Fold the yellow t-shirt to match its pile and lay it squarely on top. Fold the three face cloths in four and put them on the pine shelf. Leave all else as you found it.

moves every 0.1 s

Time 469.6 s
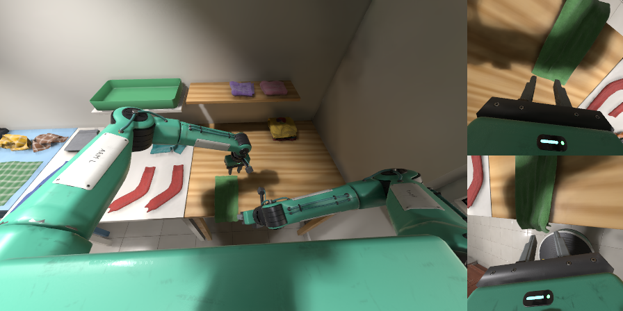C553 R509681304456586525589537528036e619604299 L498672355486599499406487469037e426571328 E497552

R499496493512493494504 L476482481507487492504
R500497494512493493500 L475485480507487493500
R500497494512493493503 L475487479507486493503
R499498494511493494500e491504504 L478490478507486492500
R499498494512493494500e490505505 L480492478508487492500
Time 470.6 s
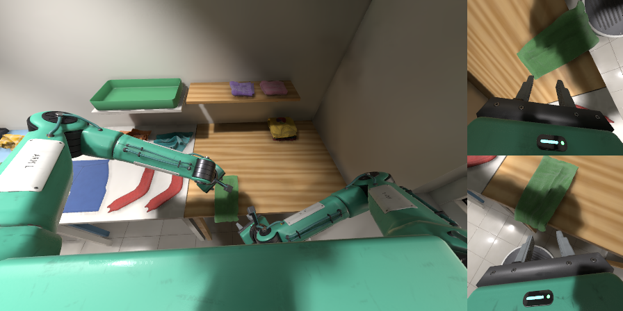C552 R509679298469579553580492559047e609612301 L477662333510595531434529431048e388569317 E497552

R498503493511494491504e481509504 L492505472511489492504
R498504492512494490500e479510504 L493506470511489492500
R498505493512494490503e479511503 L493507470512490492500
R498505493511494491500e482511501 L494509471512490492500
R497505494511494491500e486514494 L494509471511490491505
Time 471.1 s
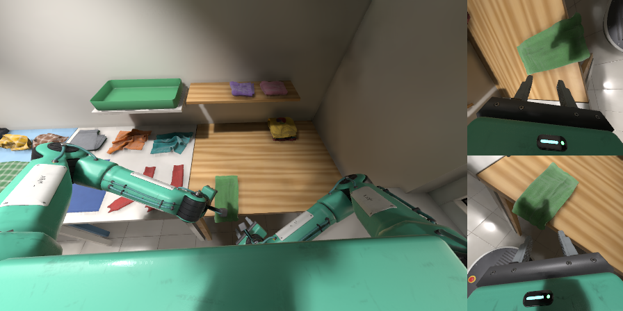C552 R508682295475571566569466564054e599619303 L474666317516584552454553428052e380587307 E497552

R497506494511494491500e491518487 L495509472511490491500
R497506494512494491504e494519484 L496510472512490492500
R498506495512494491500e496518483 L498511475512490493500
R497506495512494490500e496516483 L499511477511490492504
R497506496511493490500e497515483 L500511481511491492500
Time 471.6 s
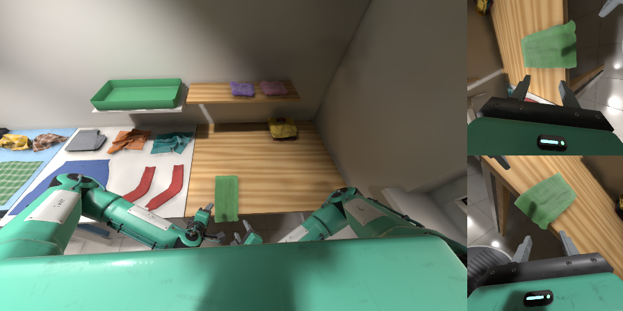C552 R506685293478561576555443561058e595628294 L472671305516570569475571434061e380607295 E497552

R497506497511493490504e498513484 L500512483511493494500e505530477
R498507497510493490500e499512485 L501513485510496496500e504527478
R498506497510493489500e498510485 L502513486509498497504e502523477
R498507498510493488500e498510485 L503515487508499498500e501523474
R497507498510493488503e498510485 L504516488508500498500e502522473
